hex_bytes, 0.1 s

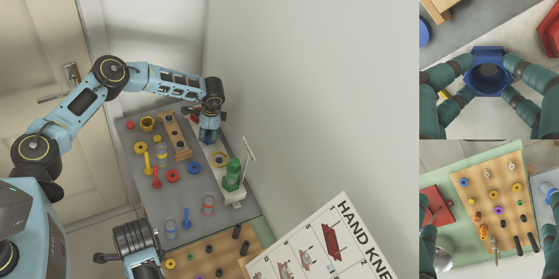R -98 1026 270, 0 100 0, -8 0 100, 112, tips 19 -66 131, 19 66 131, -19 66 131, -19 -66 131. L 61 1236 772, 0 100 0, 13 0 99, 25, tips 19 19 130, 19 -21 131, -19 -21 131, -19 19 131. Base. Camera 1308, 4 85 52, 100 -5 0

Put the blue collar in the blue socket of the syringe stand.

8008008008008008000008008008008008008008008008008008008007FA7FA8017EC80E81EEA880A86983680075786E80074B86D8008A686B800800800
